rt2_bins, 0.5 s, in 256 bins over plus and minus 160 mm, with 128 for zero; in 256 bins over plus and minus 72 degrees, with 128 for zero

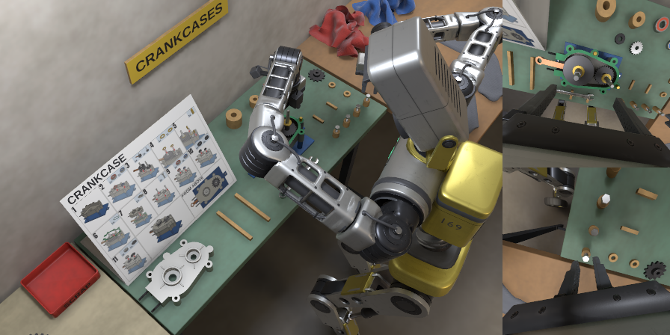R 278 -369 76, 0 0 -100, 94 33 0, 25. L 418 -56 187, 0 -1 -100, -17 -99 1, 105. Base. Camera 40 769 1282, 28 -48 -83, -87 -50 0

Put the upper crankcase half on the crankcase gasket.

0 128 128 128 128 128 128 197 138 219 119 128 128 164 0 128 128 128
